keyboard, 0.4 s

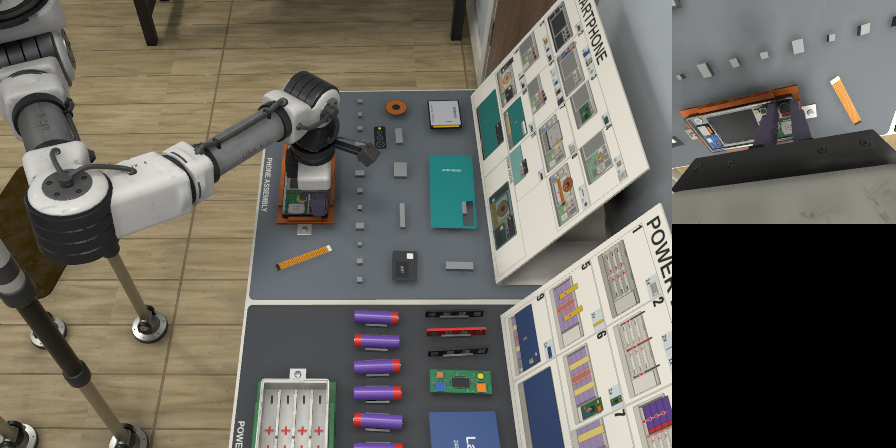R -63 908 750, 0 100 0, -2 0 -100, 18. Base. Camera 936, -3 79 61, 100 4 0

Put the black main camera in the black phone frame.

> r3 s1 x1
